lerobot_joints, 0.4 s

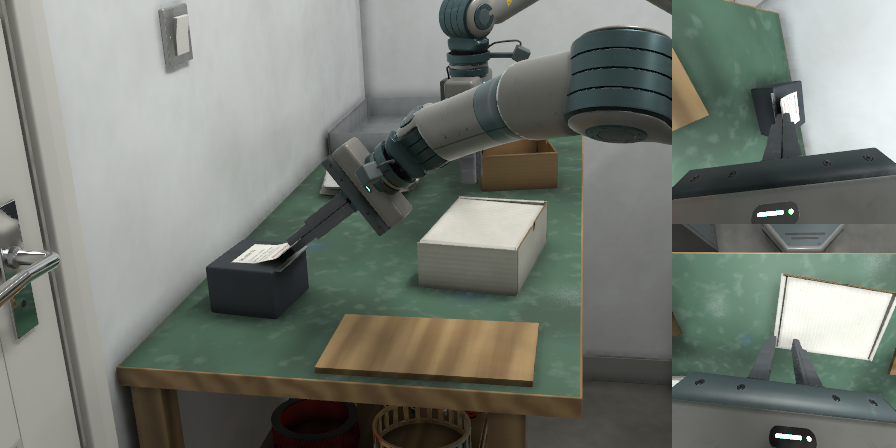R joints 125 21 -126 87 -55 74 59, 652 -135 123, -1 0 -100, 16 99 0, 30. L joints 112 27 -123 88 -123 41 -13, 874 150 104, 78 -11 -61, 61 -8 79, 0. Torso joints 524. Base. Camera 499 1318 543, 25 -91 -32, -97 -24 -7
{"right_j1.pos": 125.3, "right_j2.pos": 21.2, "right_j3.pos": -125.7, "right_j4.pos": 86.5, "right_j5.pos": -54.6, "right_j6.pos": 74.2, "right_j7.pos": 58.8, "right_grip.pos": 23, "left_j1.pos": 112.3, "left_j2.pos": 26.8, "left_j3.pos": -122.9, "left_j4.pos": 87.7, "left_j5.pos": -123.4, "left_j6.pos": 41.1, "left_j7.pos": -12.6, "left_grip.pos": 0, "t1.pos": 523.8, "forward.pos": 0.0, "left.pos": 0.0, "turn_left.pos": 0.0}

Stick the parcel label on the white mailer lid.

{"right_j1.pos": 125.4, "right_j2.pos": 21.2, "right_j3.pos": -125.7, "right_j4.pos": 86.5, "right_j5.pos": -54.5, "right_j6.pos": 74.3, "right_j7.pos": 58.7, "right_grip.pos": 23, "left_j1.pos": 121.5, "left_j2.pos": 27.3, "left_j3.pos": -122.7, "left_j4.pos": 92.5, "left_j5.pos": -114.4, "left_j6.pos": 45.1, "left_j7.pos": -15.9, "left_grip.pos": 0, "t1.pos": 522.5, "forward.pos": -0.2, "left.pos": 0.0, "turn_left.pos": 0.0}
